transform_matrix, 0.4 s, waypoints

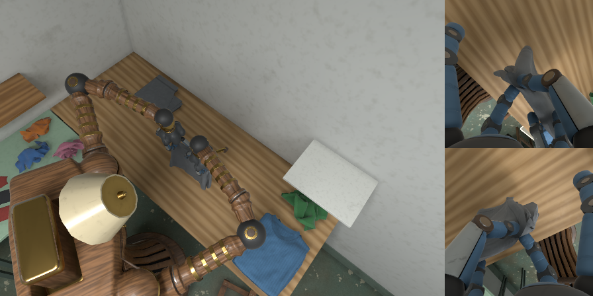R 534 207 1143, 15 7 -99, -79 -59 -17, 3, tips 0 -11 174, 115 0 177, 0 11 172, -116 0 177. L 447 394 1144, 16 8 -98, 79 59 17, 1, tips 0 9 175, 115 0 177, -1 -12 173, -116 0 177. Base. Camera 251 -399 2520, 25 42 -87, 90 -42 6
right matrix: 0.594 -0.789 0.155 0.534 -0.803 -0.591 0.070 0.207 0.036 -0.166 -0.985 1.143; gripper: 0.003; thumb: 0.000 -0.011 0.174; index: 0.115 0.000 0.177; middle: 0.000 0.011 0.172; ring: -0.116 0.000 0.177
left matrix: -0.598 0.786 0.156 0.447 0.801 0.594 0.078 0.394 -0.031 0.171 -0.985 1.144; gripper: 0.001; thumb: 0.000 0.009 0.175; index: 0.115 0.000 0.177; middle: -0.001 -0.012 0.173; ring: -0.116 0.000 0.177
base: 0.000 0.000 0.000

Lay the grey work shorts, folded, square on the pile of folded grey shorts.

right matrix: 0.595 -0.789 0.156 0.534 -0.803 -0.592 0.070 0.206 0.037 -0.167 -0.985 1.143; gripper: 0.000; thumb: 0.000 0.008 0.160; index: 0.116 0.000 0.177; middle: 0.000 -0.015 0.152; ring: -0.115 0.000 0.177
left matrix: -0.599 0.786 0.155 0.447 0.801 0.594 0.078 0.394 -0.031 0.171 -0.985 1.144; gripper: 0.000; thumb: 0.000 -0.013 0.159; index: 0.116 0.000 0.177; middle: 0.000 0.017 0.151
